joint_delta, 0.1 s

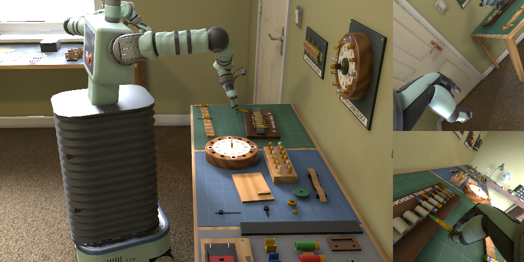R joints 99 46 -110 95 -133 113 -29, 500 -249 52, 23 -11 -97, -41 -91 1, 2, tips 13 28 105, 13 48 106, 5 37 58. L joints -41 70 60 134 116 -80 21, 301 420 202, 0 1 -100, -94 34 0, 26, tips 13 -12 104, 13 -66 105, 5 -36 62. Torso joints 224. Base. Camera -285 -1783 753, 33 84 -42, 93 -37 -1

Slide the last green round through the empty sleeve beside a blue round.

R497503497505494493499498t500507498i500494498m500500501 L500500500500500500500501t501500500i500500500m500500500 B500500500
